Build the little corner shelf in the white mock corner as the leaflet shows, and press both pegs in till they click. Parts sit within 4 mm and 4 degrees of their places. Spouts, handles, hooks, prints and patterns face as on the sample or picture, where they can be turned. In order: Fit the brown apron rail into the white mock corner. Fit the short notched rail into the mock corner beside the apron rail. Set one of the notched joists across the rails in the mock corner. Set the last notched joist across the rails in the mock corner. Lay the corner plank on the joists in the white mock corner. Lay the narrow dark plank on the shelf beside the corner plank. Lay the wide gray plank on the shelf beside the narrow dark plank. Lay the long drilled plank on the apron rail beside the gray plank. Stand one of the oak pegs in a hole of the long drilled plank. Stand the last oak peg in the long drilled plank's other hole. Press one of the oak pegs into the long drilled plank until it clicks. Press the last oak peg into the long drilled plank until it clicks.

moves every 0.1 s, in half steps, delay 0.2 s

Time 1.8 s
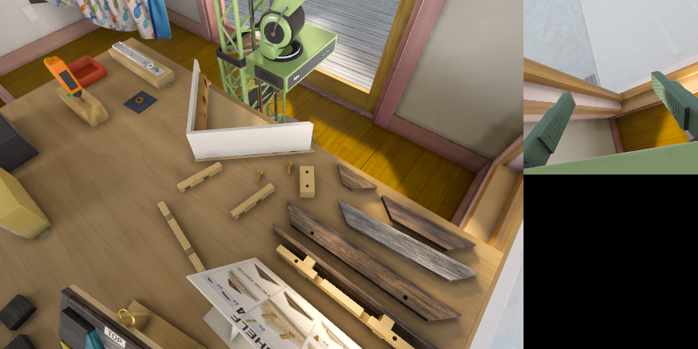C556 R718602414565567465432531433104e591494478

hold
B497500498
B491500491
B482500483
B472500474
B463499467
B455498460
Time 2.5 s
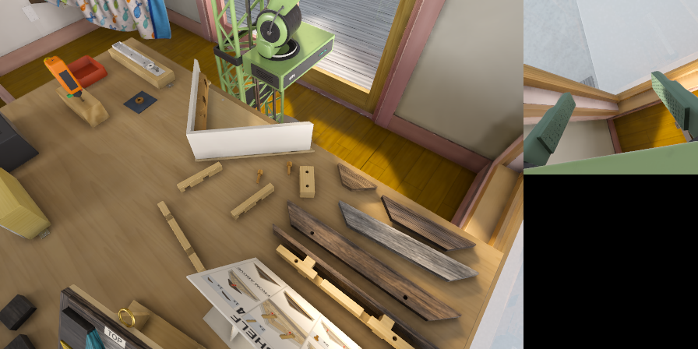C556 R709602409564567462430531436104e586494478

B449497454
B444494449
B439491445
B436489442
B435486441
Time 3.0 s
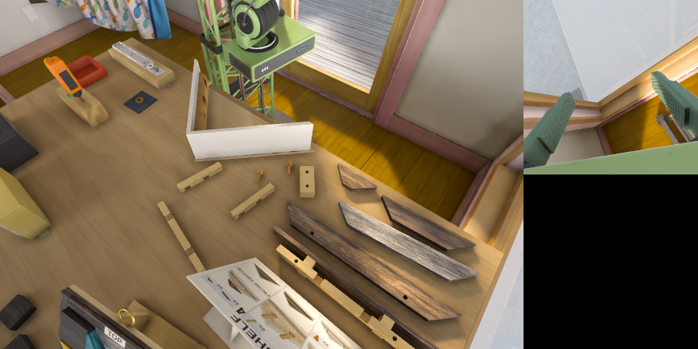C556 R665602392556567452420531449104e558494482

B436482441
B439479442
B442478444
B447478448
B453477453
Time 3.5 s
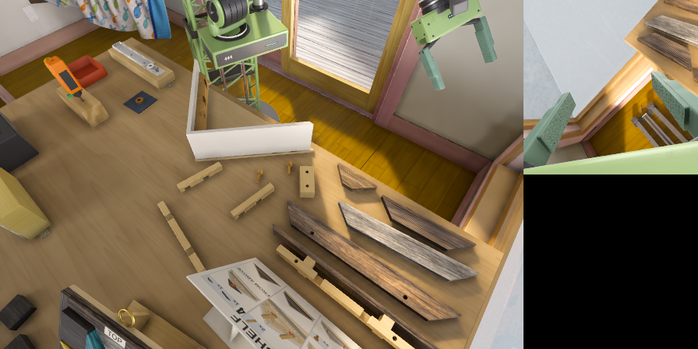C556 R597602378544567440410531468104e513494489

B460478459
B467481465
B475485472
B483489481
B491493489
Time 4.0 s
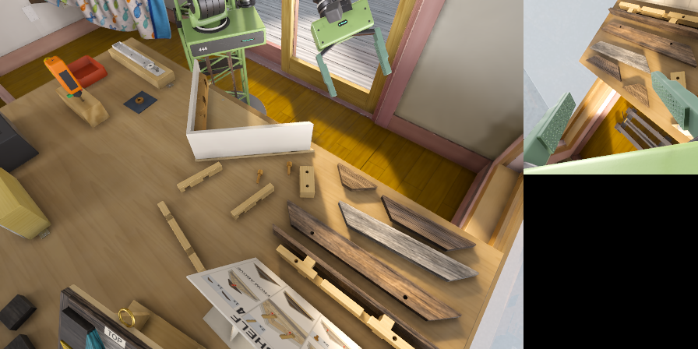C556 R544602374534567434406531483104e478494498

hold
hold
hold
hold
hold
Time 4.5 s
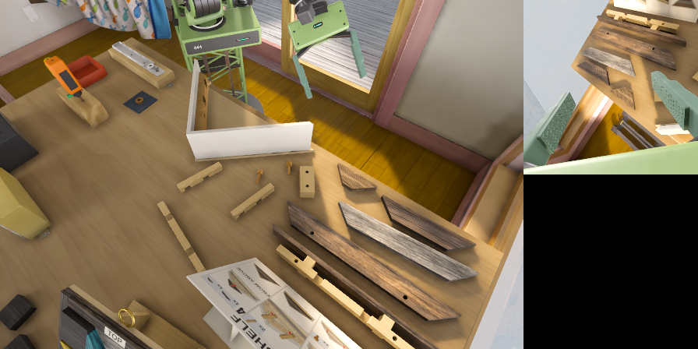C556 R535602373532567433406531486104e470494500

hold
R501506492504510492463
R500512482509520482500
R498518473515532474500
R497520469520544465500
R500526463522550461500
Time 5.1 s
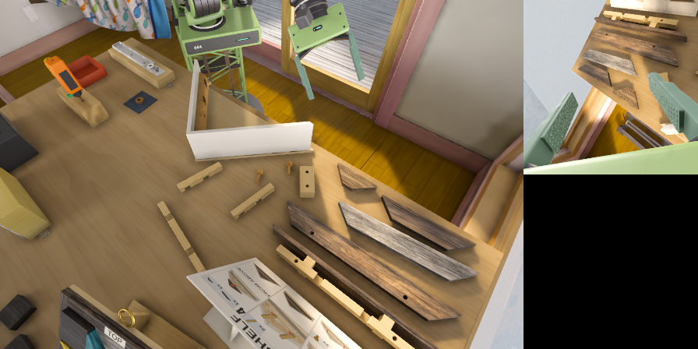C556 R535603371532567433407537494090e470495498

R499528459520552459500
R499526459521554456500
R498526457519554455500
R498526457519554455500
R498526460519556455500
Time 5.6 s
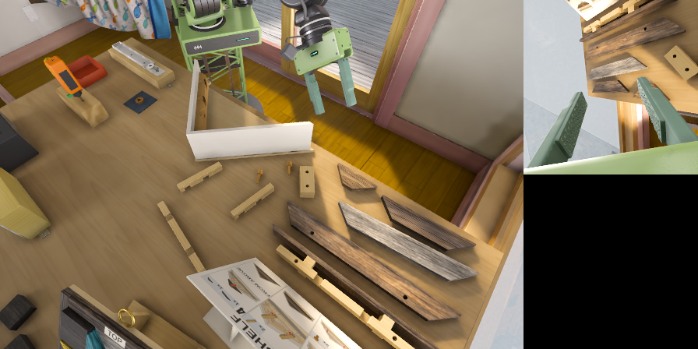C556 R534610361526570433436564543067e474502489

R499524459519556455500
R498526457519556455500
R498528457518556456500
R500528460518556456500
R500526460517556455500
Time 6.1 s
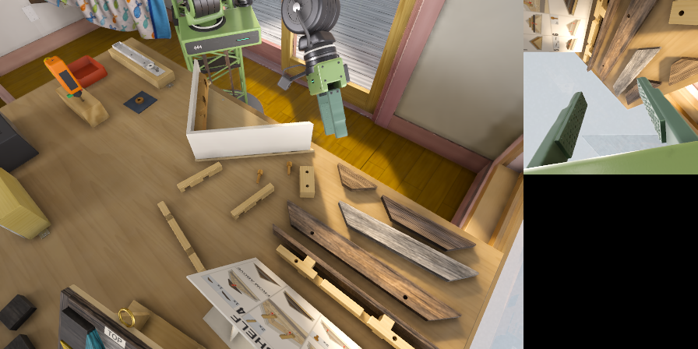C556 R534617349521572434499567574067e477510479

R499526459517556455500
R499526459517556455500
R501528457517556455500
R500528460517556455500
R500528460517556455500
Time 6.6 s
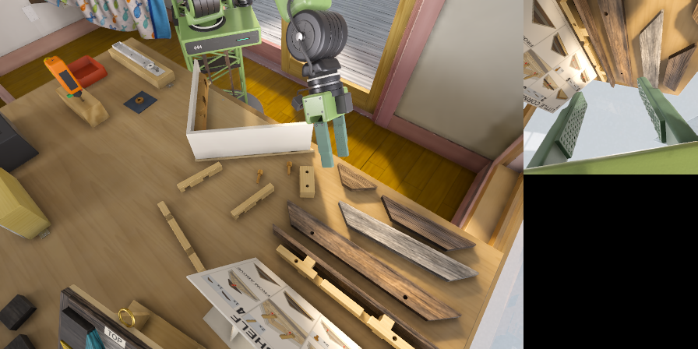C556 R534625338518575436563541566067e480519469

R500526460517556455500
R500526460518556453500
R500526460518554453500
R502528459518554453500
R503528461518554453500
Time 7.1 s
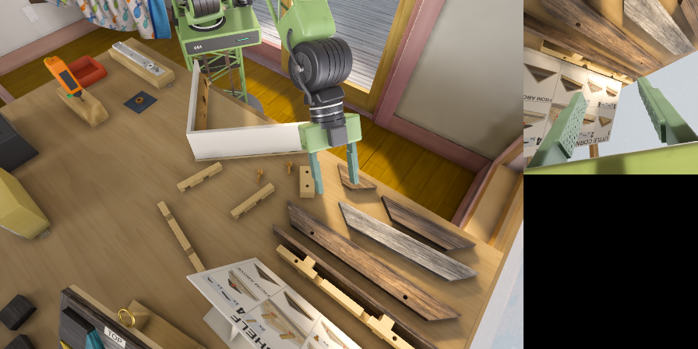C556 R534632327518578440597496523067e481529458

R503528461518554453500
R503526461520552452500
R503526461521552451500
R503526461521550451500
R505526459522550452500
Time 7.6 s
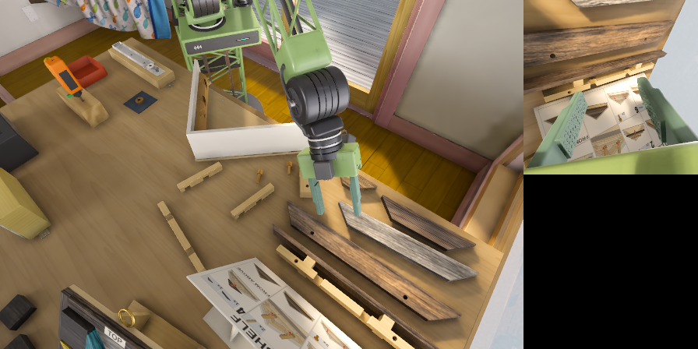C556 R535640316523579444583454469067e481541448

R505528459524550451500
R505526459524548451500
R505524459525546450500
R505524459525546450500
R506524458527546448500
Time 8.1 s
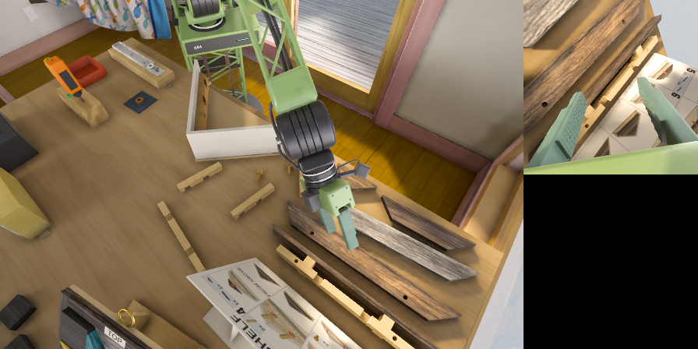C556 R536647304534578448529439427067e479554438

R508524459527546448500
R506524458527544448500
R506522458530542449500
R505522459530538451500
R506520464523532457500
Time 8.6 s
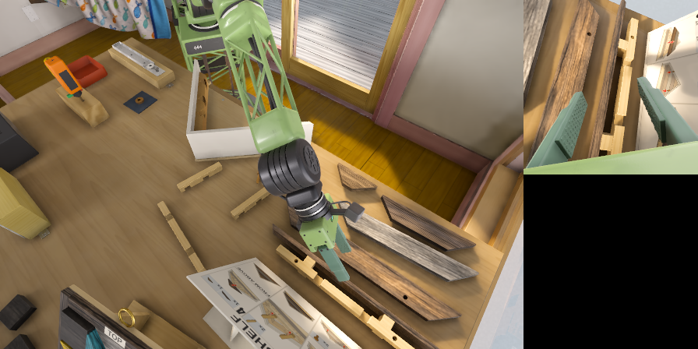C556 R538654293549571450466462414067e475569428

R504514473517524467500
R500510482512516477500
R501504489505508488500
hold
R501500502500500500500
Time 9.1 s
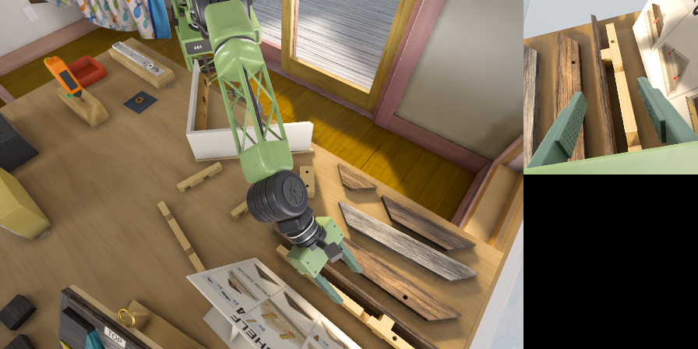C556 R539659284559563449436498423067e472581422

hold
R500502500500500500496
R503512497
R509524495
R513534494
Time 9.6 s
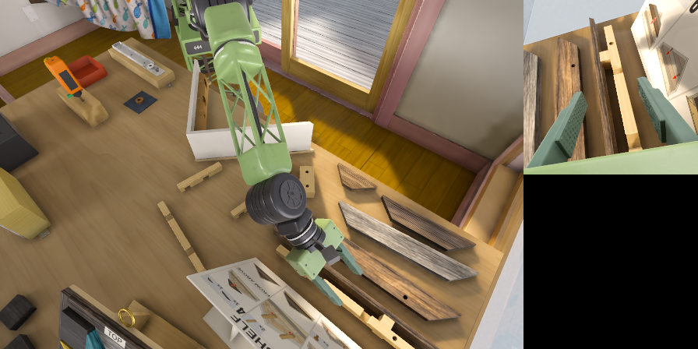C556 R539659284560562449435500424067e472582421

R510538494
R506536495
R503534497
R503528500
R500520500
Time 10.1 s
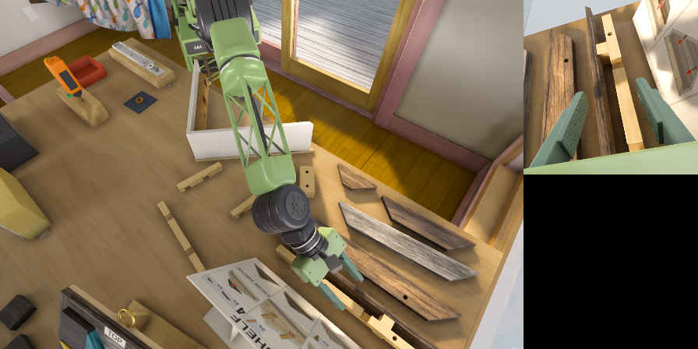C556 R541668282560562449435500424063e474589419

R500512500
hold
hold
R500500500500500500474
hold
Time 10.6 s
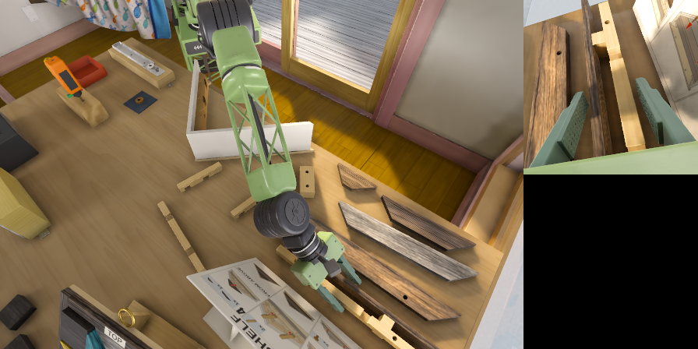C556 R542672282560562449435500424063e474592418

hold
hold
hold
hold
hold
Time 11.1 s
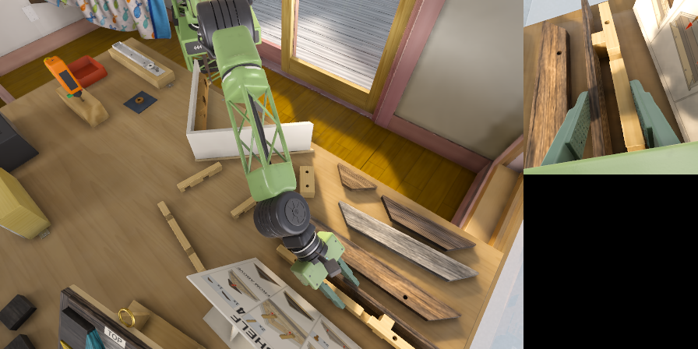C556 R542673282560562449435500424049e474592418

hold
R500480500
R498458501
R496430508
R492414515
R486408533
R477414551
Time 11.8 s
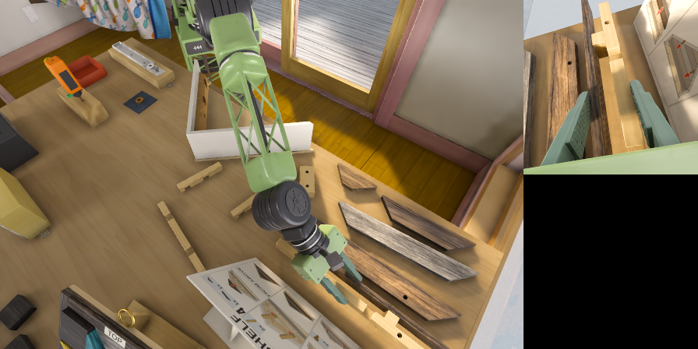C556 R541662284560562449435500424049e474586420

R470428570
R463448584
R460468595
R458484599
R459490600
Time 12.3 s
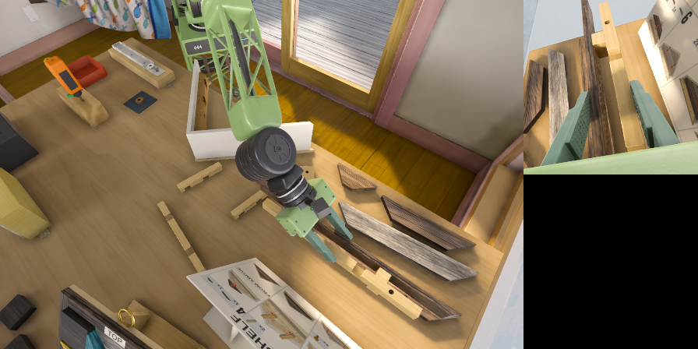C556 R533643301560561448435499424049e469557433

R459492600
R458494601
R458494601
R459494600
R459492600
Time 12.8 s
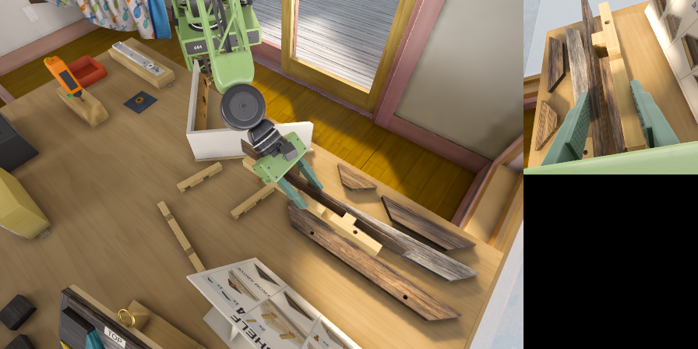C556 R521640329560562448435499424049e462532449

R456494600
R456494600
R459494600
R459494600
R458492599
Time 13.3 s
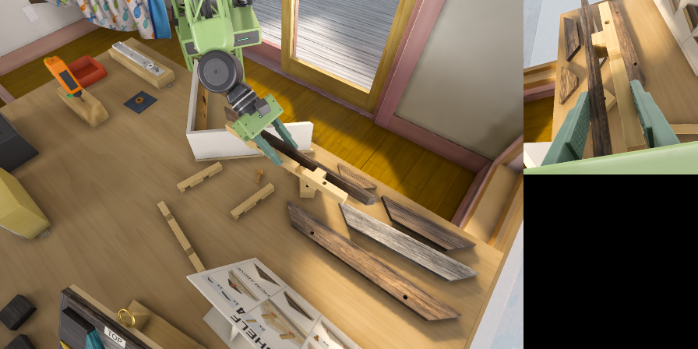C556 R510638356560562448435499424049e455515464

R458492599502502499500
R459494600
R459494600
R458492599
R458492599
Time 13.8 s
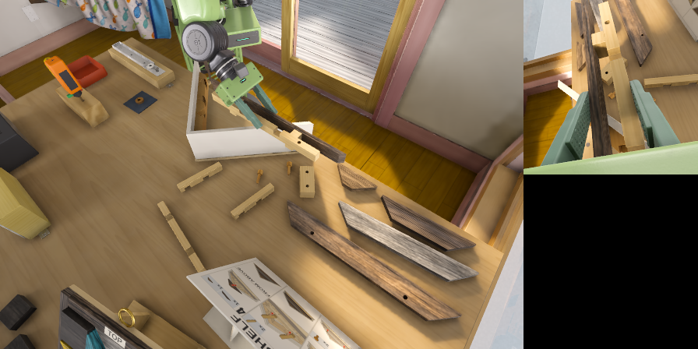C556 R498635384559561448434500425049e448502479

R458494599
R459496597
R460510595
R463530586
R474556562
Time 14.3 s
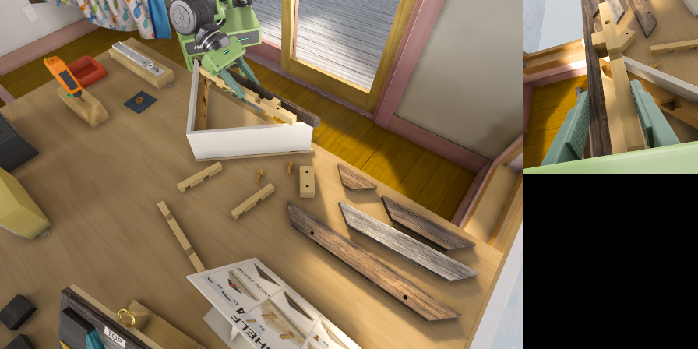C556 R486634411559561448434500425049e442492494

R485570539
R493562514
R498542504
R500520503
R500506500
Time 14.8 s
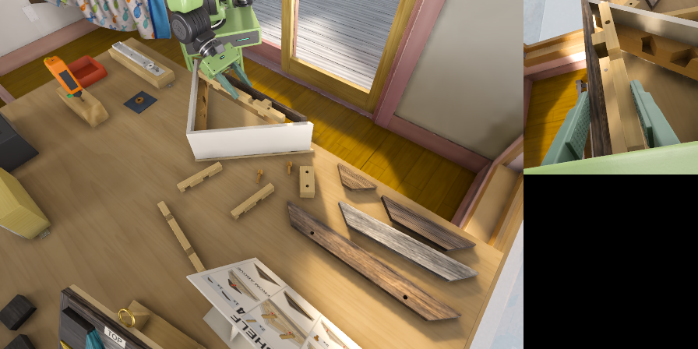C556 R481648423559562448434500425049e440497486

hold
hold
hold
hold
R500502500
R498506501498500501500
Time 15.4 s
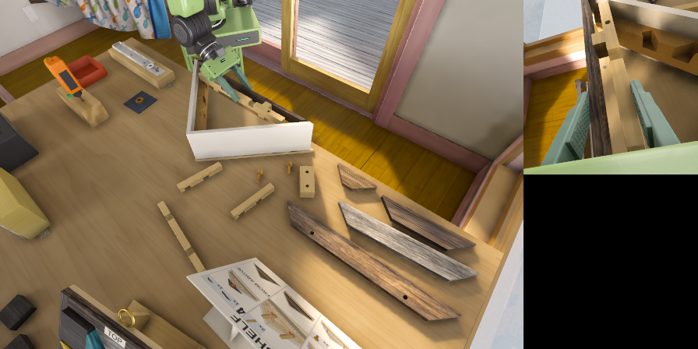C556 R481650423559562448434500425049e440498483

R497510500
R499510498
R499510498
R500510500
R500510500
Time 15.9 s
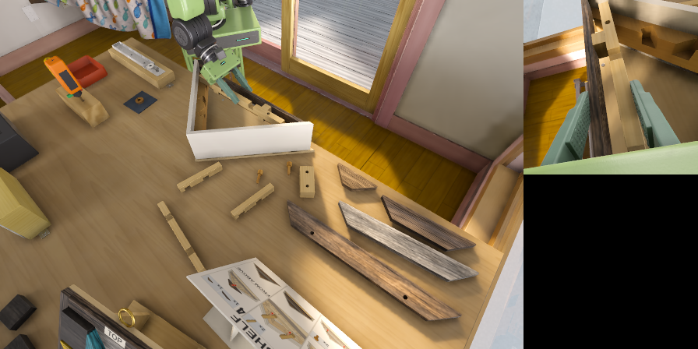C556 R481652423559562448434499425049e440500481

R500510500
R500510500
R500510500
R500510500
R500510500
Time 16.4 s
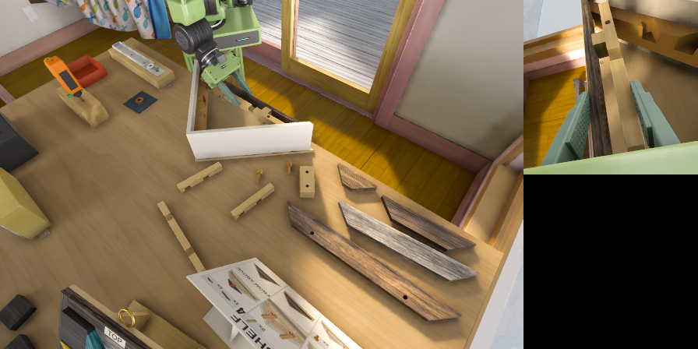C556 R481655423559562448434499425049e441502478

R500510500500500500510
R500508500500500500508
hold
hold
hold
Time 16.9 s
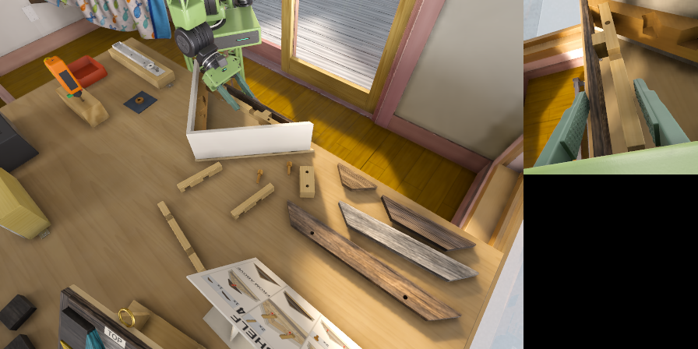C556 R481658423559562448434499425057e441505475

hold
R498482501
R498462501
R501436502
R500420497501502502500
R494412487501504502500
R487418466501506502500
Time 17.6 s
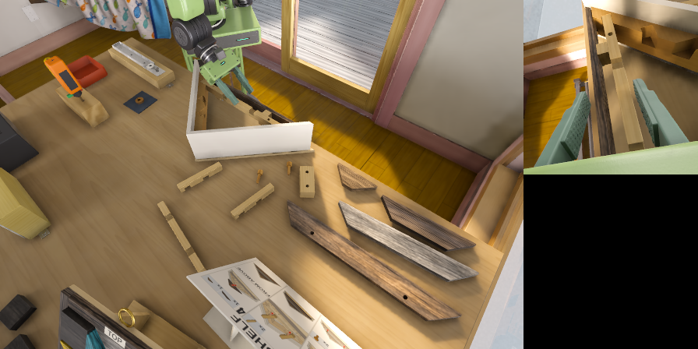C556 R480650423559562448434499425057e440498483

R480456436504506502500
R472494414503506503487
R467518399501506502500
R467520402501504502500
R467520402501504502500
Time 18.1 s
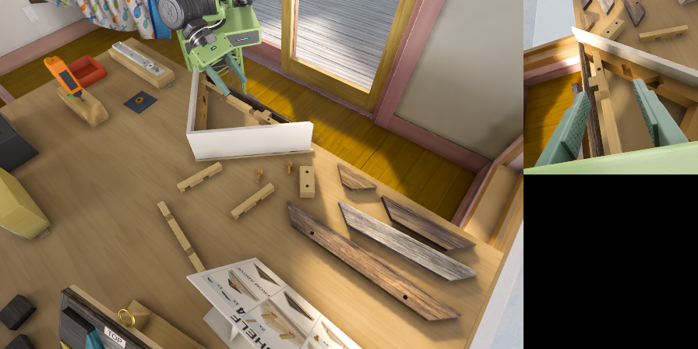C556 R476635410555564447431500428054e436491496

R468524401501506502500
R468522404501506502500
R467522402501504502500
R467522402501504502500
R467522402501506502500
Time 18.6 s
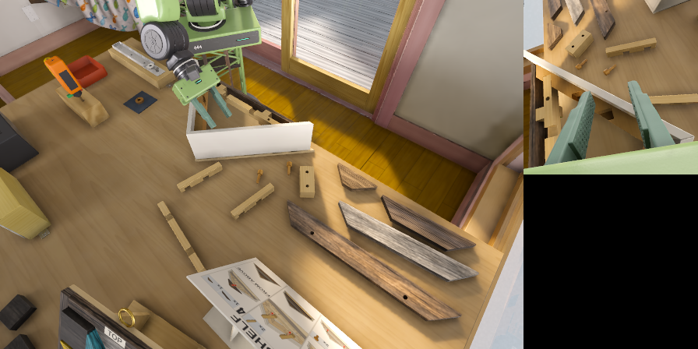C556 R467641383552566446428500431044e432501479

R470520402498506501500
R470520405498506501500
R473518415501504502500
R476514428501504502500
R483512449
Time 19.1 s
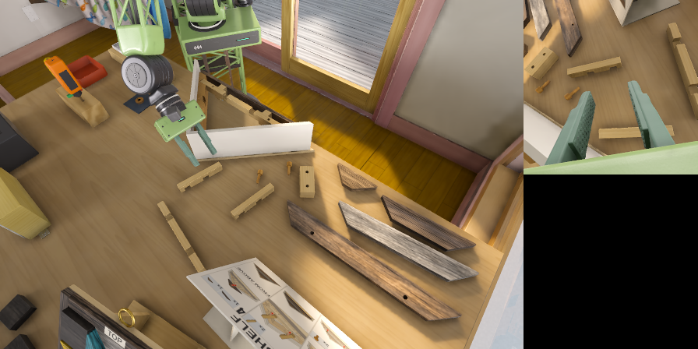C556 R458647356549567444425500434044e428513463

R490508467
R494502484500502500500
hold
hold
hold
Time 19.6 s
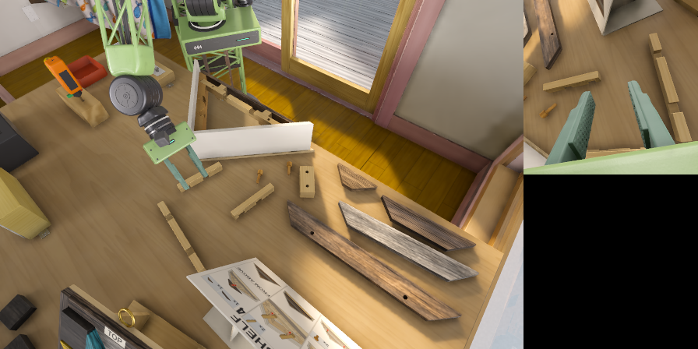C556 R454649343547568444423500436044e426520456

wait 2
R502500499
R503500500
hold
R500500500
hold
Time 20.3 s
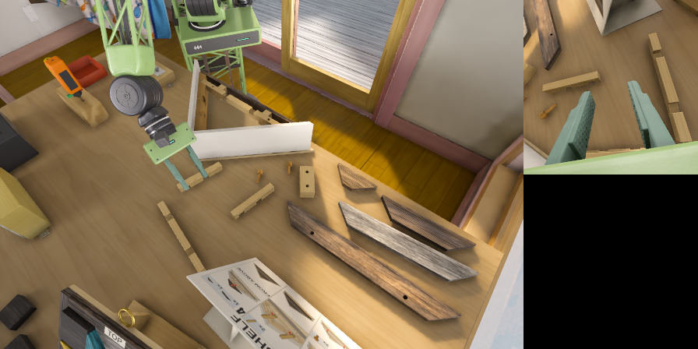C556 R454649343547568444423500436044e426520456

hold
R495502488
R490506472
R484512453501502502500
R480512436501504502500
R474518420501504502500
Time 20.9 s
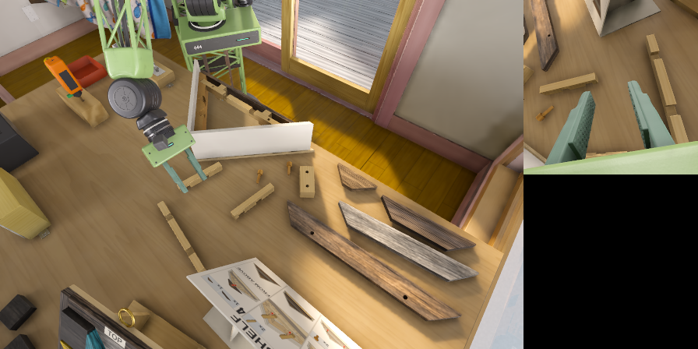C556 R453650340547568444423500436044e425522454

R469522408501504502500
R471528417501506502500
R478536434
R488534461498504501500
R494530484
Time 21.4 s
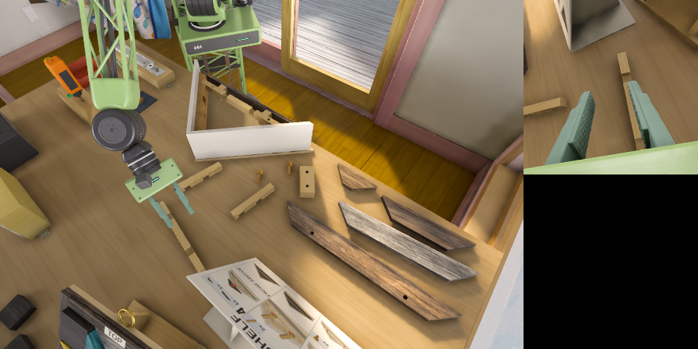C556 R446656319544570444421500439044e423536442

R499516498
hold
hold
hold
R503512497500500500488
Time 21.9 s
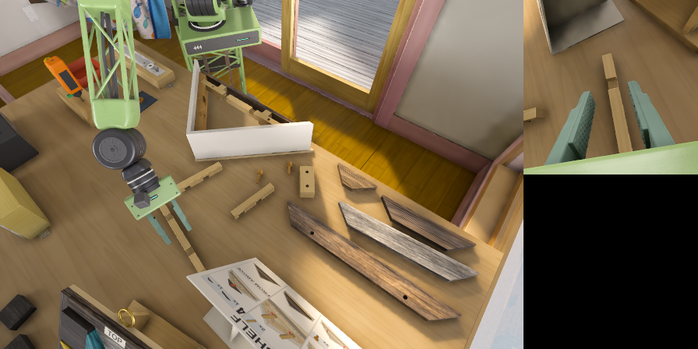C556 R444662314542570443420500440044e422542437

R505526493
R508536491502500499500
R506538492
R505536493
R502532496
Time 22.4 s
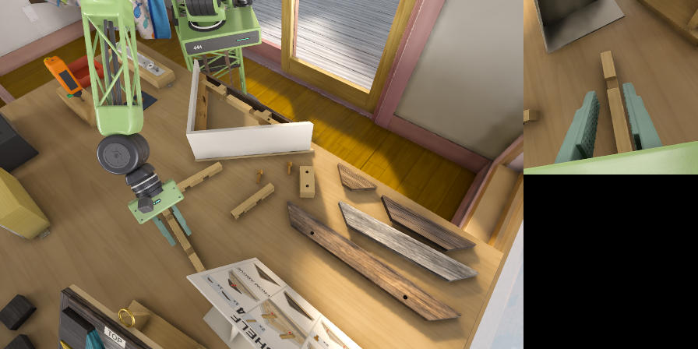C556 R445667313543570443420500440032e422545435

R500528500
R500524500
R500512500
hold
hold
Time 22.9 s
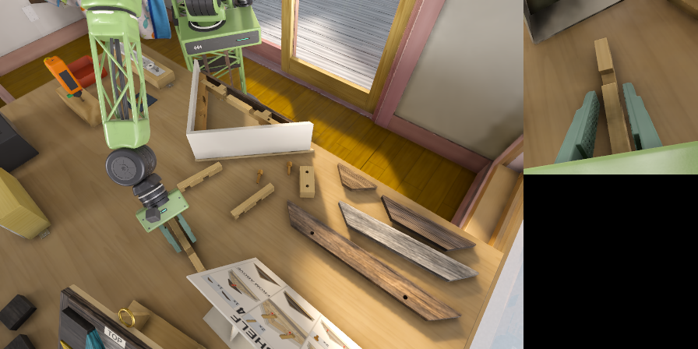C556 R446676312543571443420500440032e422551431

R500500500500500500476
hold
hold
hold
hold
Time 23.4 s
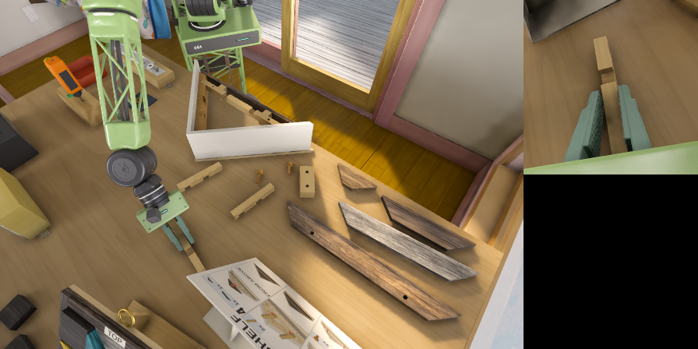C556 R446676312543570443420500440018e422551431

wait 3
R500480500
R500458500
R501430504
R503416510501496502500
R509404526501494502500
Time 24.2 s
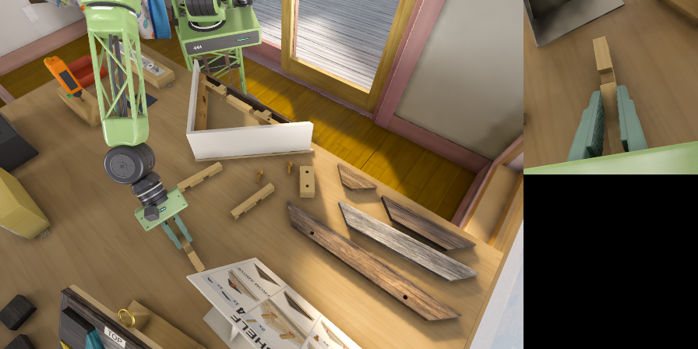C556 R446671312543570443420500440017e423548433

R513406544500494500500
R520418564500492500500
R523436580500492500500
R528458592502494499500
R530476600502494499500
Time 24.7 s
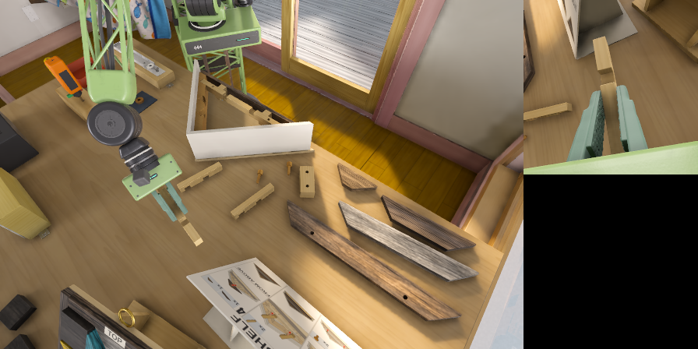C556 R449647322545571445423500436017e424530446

R532490606500492500500
R532496606
R532500606503494500500
R532502606503494500500
R532502606501494502500
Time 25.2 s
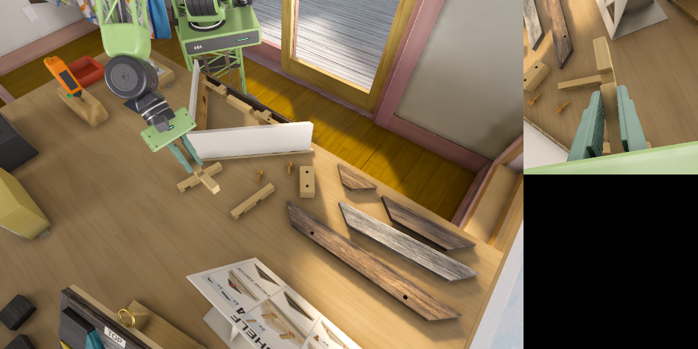C556 R457640349548570447426500432017e428513463

R534500608500494500500
R534500608502494499500
R532502606503494500500
R532504606501494502500
R531508602500494500500
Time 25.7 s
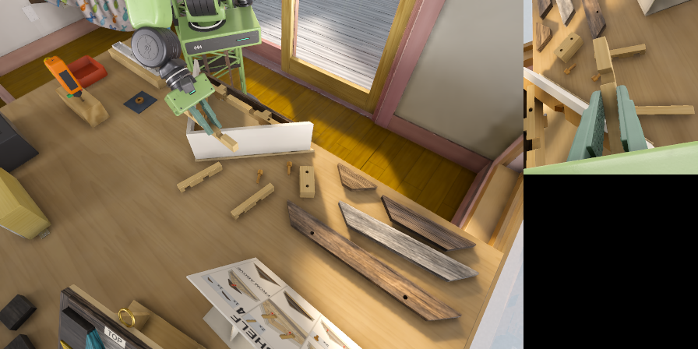C556 R466640378551570450430500429017e432502478

R524530584502494499500
R516550560503494500500
R510554531
R505540512500498500500
R501522502500498500500
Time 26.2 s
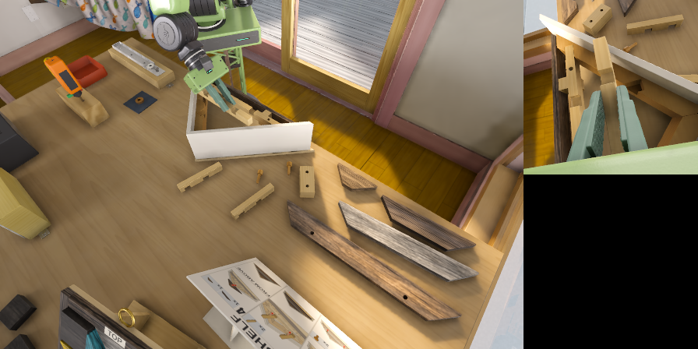C556 R473646403553570453433500425017e436498484

hold
hold
hold
hold
R500504500
